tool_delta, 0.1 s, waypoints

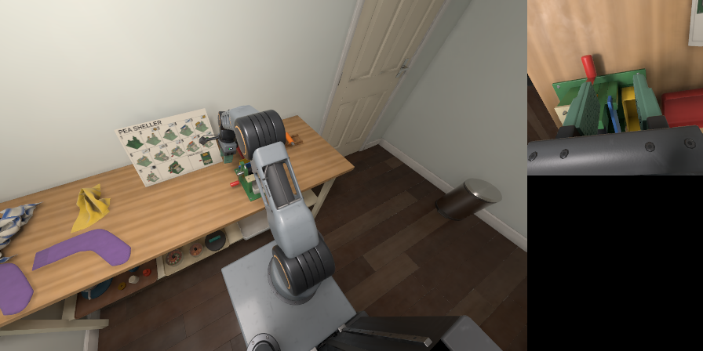R -174 584 585, -19 98 -9, -44 0 90, 41. Base. Camera 756, 0 78 63, 100 0 0

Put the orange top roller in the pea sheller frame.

R500500501500499500500 B502500496
